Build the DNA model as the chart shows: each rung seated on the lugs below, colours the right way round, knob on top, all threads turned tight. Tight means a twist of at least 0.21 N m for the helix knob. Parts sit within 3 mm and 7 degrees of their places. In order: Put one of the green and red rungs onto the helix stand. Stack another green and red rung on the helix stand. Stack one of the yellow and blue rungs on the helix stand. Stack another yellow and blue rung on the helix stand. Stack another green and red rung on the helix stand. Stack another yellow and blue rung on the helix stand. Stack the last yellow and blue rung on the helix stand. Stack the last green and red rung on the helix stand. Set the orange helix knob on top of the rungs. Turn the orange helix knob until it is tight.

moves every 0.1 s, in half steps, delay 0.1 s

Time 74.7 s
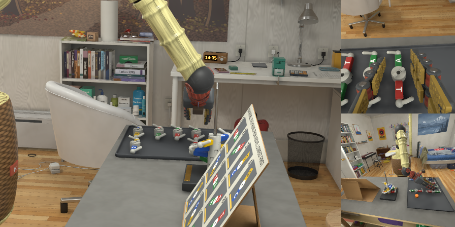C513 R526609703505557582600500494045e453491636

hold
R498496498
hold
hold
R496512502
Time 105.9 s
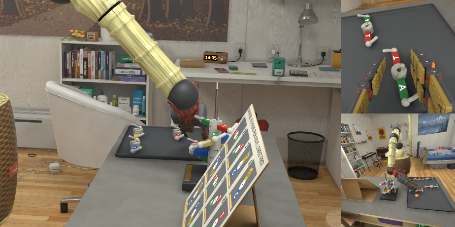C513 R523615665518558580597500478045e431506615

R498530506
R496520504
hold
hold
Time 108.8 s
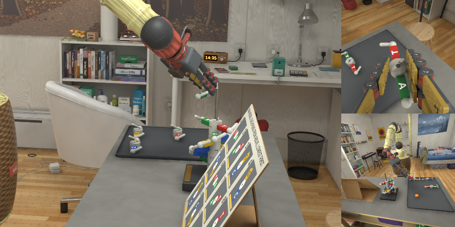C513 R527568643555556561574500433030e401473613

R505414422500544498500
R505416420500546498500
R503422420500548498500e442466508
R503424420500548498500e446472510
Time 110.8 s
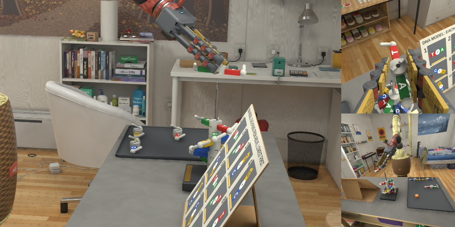C513 R530548599569558456446500416030e393453623

R497518522
R498520514
R498520504
R498516498
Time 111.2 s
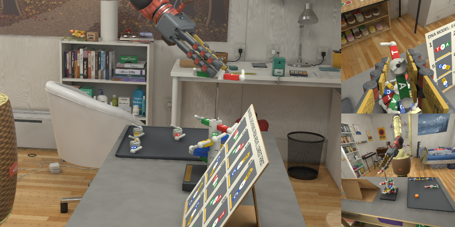C513 R530553604568558456446499416030e394455624

R498512498
R496512498
R496512498
R496510498
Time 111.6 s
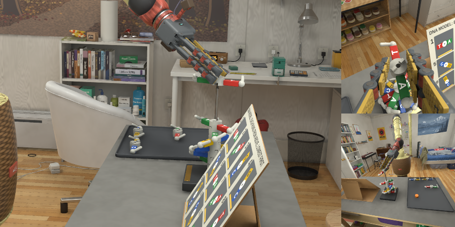C513 R530557603569558456446499416030e396457625

R498506498
hold
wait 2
R496498498
R496500498
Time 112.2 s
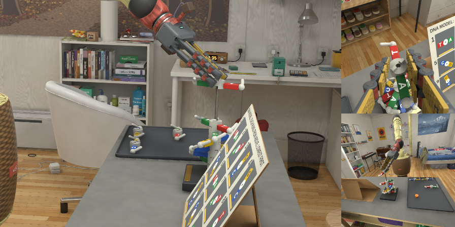C513 R530558603569558456446500416030e396458625

R496506498
R496514498
R498526498
R498534498
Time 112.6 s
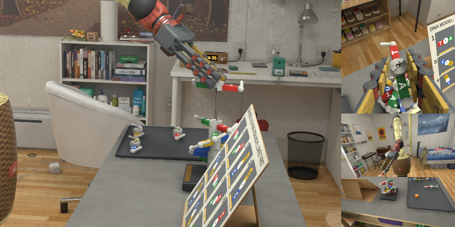C513 R529561603569558456446500416030e397460625

R498548498
R496564498
R498560498
R498548498
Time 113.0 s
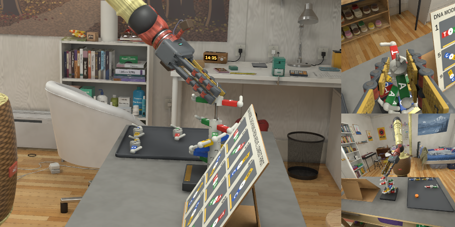C513 R530573603568558456446499416030e402467625

R496530498
R496520498500498498515
R496510498
R498502498500500500500
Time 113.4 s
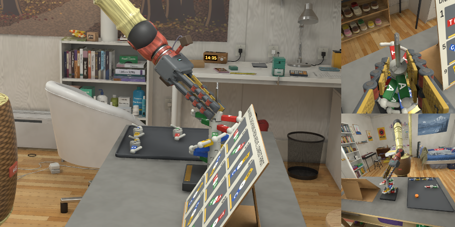C513 R530579603569558456447500415030e403471625

hold
hold
hold
hold
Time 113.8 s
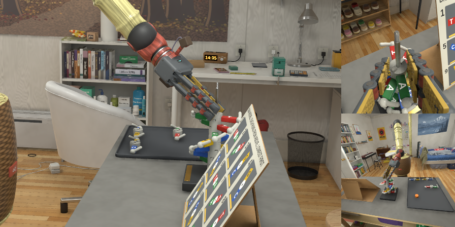C513 R530580603569558456447500415034e404471626

R496494498
hold
hold
hold
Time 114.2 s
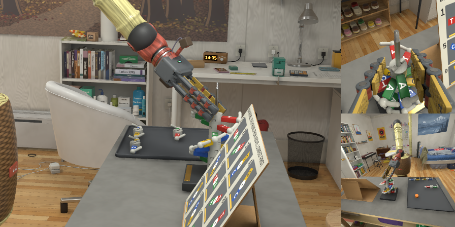C513 R530580603569558456447499415045e403471625

hold
R486482506
R469464515
R451444526502498502500
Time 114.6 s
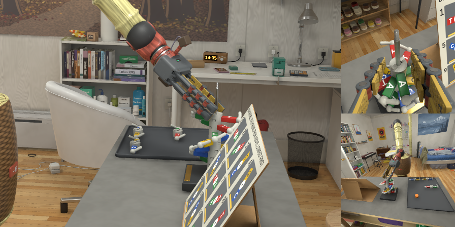C513 R527577605569558456447499415045e400468626

R439438534504494504500
R433448540506482510500
R430468546508468514500
R436490548505454516500
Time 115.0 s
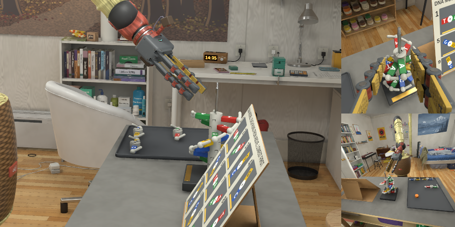C513 R515567613570562464455500411045e389459625

R442506550506444514500
R450518552504438510500
R456522555502436508500
R458528551502436504500
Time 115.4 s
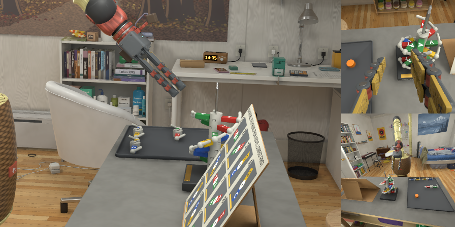C513 R503570625573569499500499400045e371457621

R464528549502438500500
R464532549504440494500e482554493
R464534553506438492500e518524493
R466538557508436490500e542516489
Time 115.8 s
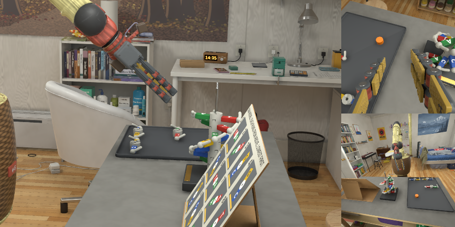C513 R496577636568567531542500409045e366468619

R464542557508436490500
R462540555508440492500
R460542555508440494500
R460546557508440494500
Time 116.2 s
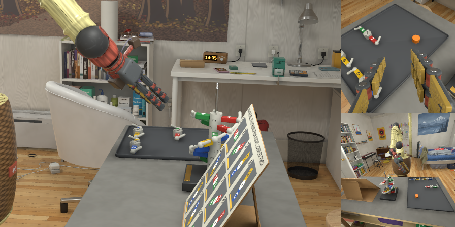C513 R489586648550561561577500436045e377473617

R460550559506440496500
R460554557506442498500
R460556553506444500500
R464558545504450500500
